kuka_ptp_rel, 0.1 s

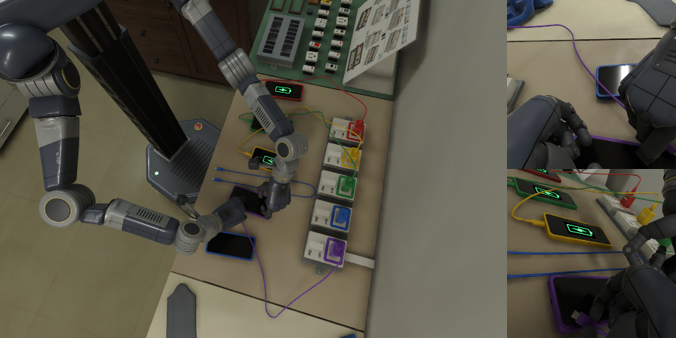R joints 47 60 -92 62 113 -58 -70, 523 -151 16, -9 22 -97, 35 92 18, 1, tips 18 35 107, 19 57 107, 6 46 62, -11 44 55, -22 42 50. L joints -13 59 -21 30 49 -68 -17, 588 -93 52, -41 -20 -89, -71 68 18, 11, tips 17 -29 106, 18 -65 108, 7 -44 74, -10 -41 66, -21 -39 59. Torso joints 580. Base. Camera 727 -267 920, -24 27 -93, 81 59 -4

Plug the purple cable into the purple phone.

R: PTP_REL {A1 -0.09, A2 -0.05, A3 0.03, A4 -0.04, A5 -0.05, A6 0.05, A7 0.03}
R: GRIP(0.0)
L: GRIP(10.9)
